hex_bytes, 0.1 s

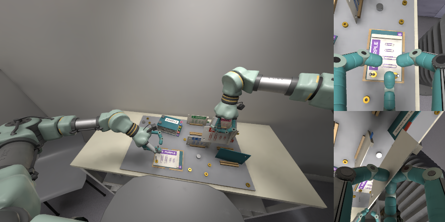R 248 420 326, -3 97 -25, -14 -25 -96, 0, tips 0 -8 132, 6 5 131, -5 5 132. L -35 501 289, 70 70 -11, 28 -41 -87, 25, tips 0 20 133, 17 -10 133, -18 -10 132. Base. Camera 629, 0 67 75, 100 0 0

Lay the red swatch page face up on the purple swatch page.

6DA84281972E7FD7FCE6B80080080080080080080080080083B8077F37828B87E7D3D800800800800800800800800800800800800
